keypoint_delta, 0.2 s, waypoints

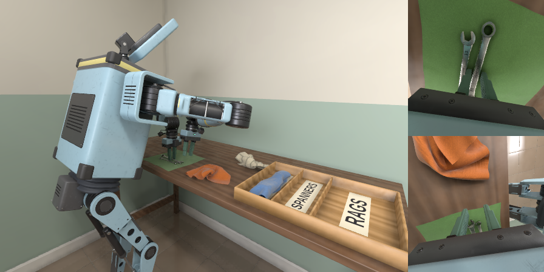R -78 324 995, -15 98 -16, -64 -22 -74, 35. L -181 390 1114, -1 100 -1, 66 1 75, 22. Base. Camera 1246, 0 22 97, 100 -2 0

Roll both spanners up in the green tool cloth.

R500500500503501503497499497 L499494500497500497503500504 B500500500
